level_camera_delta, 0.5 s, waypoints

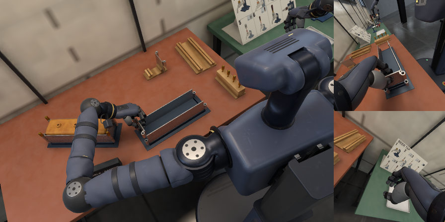R 433 735 847, -1 100 0, -38 0 93, 21, tips 15 29 124, 21 65 125, 4 65 125, -13 65 122, -27 67 109. L -220 841 499, 25 95 -17, -82 11 -57, 0, tips 15 -41 123, 23 -52 125, 6 -52 125, -10 -43 56, -22 -41 51. Base. Camera 946, -11 83 55, 99 13 0

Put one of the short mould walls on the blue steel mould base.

R500500500500500500501t500500500i500500500r500500500l500499500 L500521500500500500501t505464479i495522488m499517489r500500500l500500500 B500500500
